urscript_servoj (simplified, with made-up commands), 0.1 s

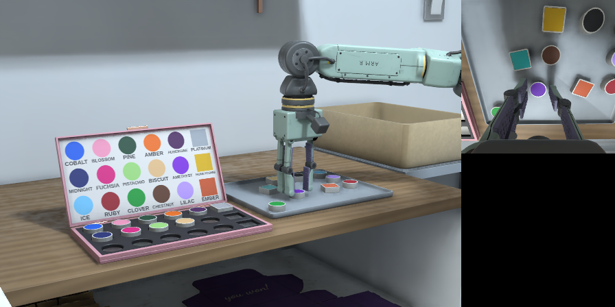R joints 50 101 -80 115 -76 94 -111, 651 71 32, 0 0 -100, -3 -100 0, 39. Torso joints 550. Base. Camera -332 812 345, 84 -50 -20, -52 -86 -1
servoj([0.8680, 1.7593, -1.3935, 2.0155, -1.3245, 1.6466, -1.9353])
rq_move(171)
set_torso([0.550])
set_base([0.000, 0.000, 0.0000])

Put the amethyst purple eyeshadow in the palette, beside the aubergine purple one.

servoj([0.8686, 1.7554, -1.3997, 2.0176, -1.3311, 1.6418, -1.9352])
rq_move(197)
set_base([0.000, 0.000, -0.0001])
